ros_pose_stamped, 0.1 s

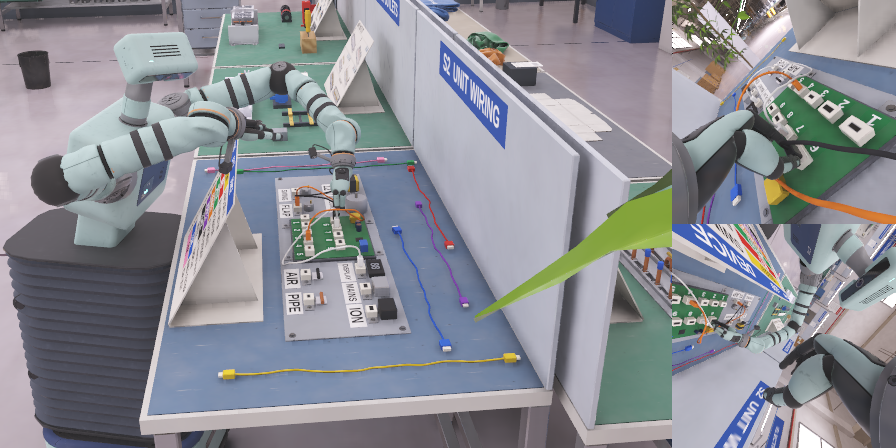R 509 -232 1151, 77 56 -31, -59 80 -4, 20, tips 13 17 104, 13 62 105, 6 37 63. L 585 71 846, -8 -3 -100, -25 97 -1, 5, tips 13 -27 104, 13 -53 105, 6 -37 53. Base. Camera 907 -1742 1660, -16 89 -42, 99 17 -2
right_pose: {position: {x: 0.5088, y: -0.2317, z: 1.1511}, orientation: {x: -0.266, y: 0.764, z: 0.167, w: 0.564}}
right_gripper: {position: 0.0198}
right_thumb: {thumb_x: 0.0130, thumb_y: 0.0170, thumb_z: 0.1044}
right_index: {index_x: 0.0129, index_y: 0.0621, index_z: 0.1052}
right_middle: {middle_x: 0.0056, middle_y: 0.0365, middle_z: 0.0625}
left_pose: {position: {x: 0.5850, y: 0.0710, z: 0.8458}, orientation: {x: 0.126, y: -0.991, z: 0.009, w: 0.044}}
left_gripper: {position: 0.0052}
left_thumb: {thumb_x: 0.0134, thumb_y: -0.0275, thumb_z: 0.1038}
left_index: {index_x: 0.0128, index_y: -0.0530, index_z: 0.1053}
left_middle: {middle_x: 0.0058, middle_y: -0.0375, middle_z: 0.0528}
base: {forward: 0.0000, left: 0.0000, turn_left: 0.000}

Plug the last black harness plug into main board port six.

right_pose: {position: {x: 0.5100, y: -0.2314, z: 1.1509}, orientation: {x: -0.266, y: 0.764, z: 0.167, w: 0.563}}
right_gripper: {position: 0.0196}
right_thumb: {thumb_x: 0.0133, thumb_y: 0.0167, thumb_z: 0.1044}
right_index: {index_x: 0.0128, index_y: 0.0624, index_z: 0.1053}
right_middle: {middle_x: 0.0056, middle_y: 0.0366, middle_z: 0.0626}
left_pose: {position: {x: 0.5860, y: 0.0714, z: 0.8443}, orientation: {x: 0.126, y: -0.991, z: 0.006, w: 0.046}}
left_gripper: {position: 0.0000}
left_thumb: {thumb_x: 0.0144, thumb_y: -0.0455, thumb_z: 0.0978}
left_index: {index_x: 0.0158, index_y: -0.0340, index_z: 0.0983}
